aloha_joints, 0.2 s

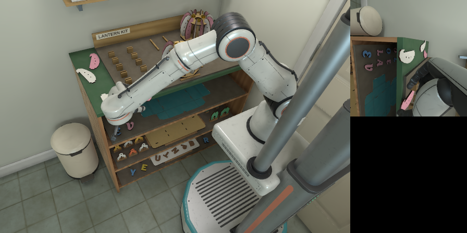R joints -68 40 93 -84 82 38, 448 418 911, 22 -73 -65, 92 37 -11, 37, tips 21 26 177, 22 107 178, 9 62 105, -14 57 94, -30 56 85. Torso joints 530. Base. Camera -261 678 1699, 54 -37 -75, -49 -87 7
[-1.192, 0.697, 1.631, -1.459, 1.430, 0.657, 0.27, 0.021, 0.026, 0.177, 0.022, 0.107, 0.178, 0.009, 0.062, 0.105, -0.014, 0.057, 0.094, -0.030, 0.056, 0.085, 0.530, 0.000, 0.000, 0.000]

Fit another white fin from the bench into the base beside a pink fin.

[-1.230, 0.712, 1.641, -1.475, 1.369, 0.446, 0.28, 0.021, 0.026, 0.177, 0.022, 0.107, 0.178, 0.009, 0.062, 0.105, -0.014, 0.057, 0.094, -0.030, 0.056, 0.085, 0.530, 0.000, 0.000, 0.000]
